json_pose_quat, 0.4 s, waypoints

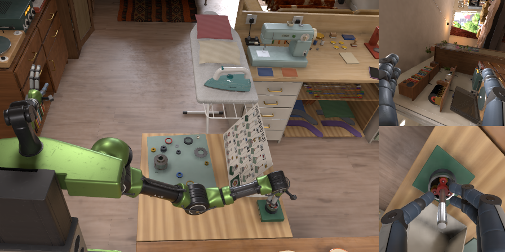R 253 -909 851, 0 -2 -100, -74 67 -1, 23, tips 0 -20 145, 12 20 147, -12 19 146. L 643 220 1176, 95 0 32, 32 0 -95, 126, tips 0 75 145, 12 -74 147, -12 -74 147. Base. Camera -622 -440 2203, 70 -3 -71, 3 -100 7
{"right": {"position": [0.253, -0.909, 0.851], "rotation": [0.005, 0.404, -0.915, 0.010], "gripper": 0.023, "thumb": [0.000, -0.020, 0.145], "index": [0.012, 0.020, 0.147], "middle": [-0.012, 0.019, 0.146]}, "left": {"position": [0.643, 0.220, 1.176], "rotation": [0.574, -0.412, 0.413, -0.575], "gripper": 0.126, "thumb": [0.000, 0.075, 0.145], "index": [0.012, -0.074, 0.147], "middle": [-0.012, -0.074, 0.147]}, "base": [0.000, 0.000, 0.000]}

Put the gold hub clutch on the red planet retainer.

{"right": {"position": [0.250, -0.903, 0.922], "rotation": [0.004, 0.408, -0.913, 0.006], "gripper": 0.026, "thumb": [0.000, -0.022, 0.145], "index": [0.012, 0.021, 0.146], "middle": [-0.012, 0.021, 0.146]}, "left": {"rotation": [0.574, -0.412, 0.412, -0.575]}}
